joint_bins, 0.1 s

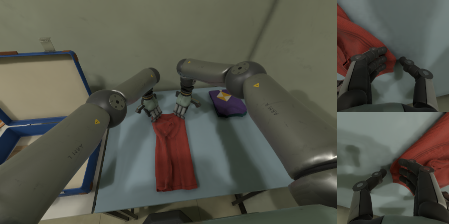R joints 89 7 -126 42 -64 30 -5, 668 -159 790, -7 6 -100, -72 69 9, 28, tips 0 -24 145, 23 21 147, 0 22 147, -23 22 147. L joints 83 -17 -143 20 -59 48 8, 668 21 787, -7 -6 -100, 70 71 -9, 28, tips 0 24 145, 23 -22 146, 0 -22 146, -23 -22 147. Torso joints 707. Base. Head -7 49. Camera 135 -10 1431, 65 -8 -76, -12 -99 0

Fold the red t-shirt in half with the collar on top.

127 127 128 127 129 128 128 56 128 128 128 128 128 128 128 128 128 128 128 128 129 129 127 132 132 127 133 56 128 128 128 128 128 128 128 128 128 128 128 128 128 128 128 128 128 128
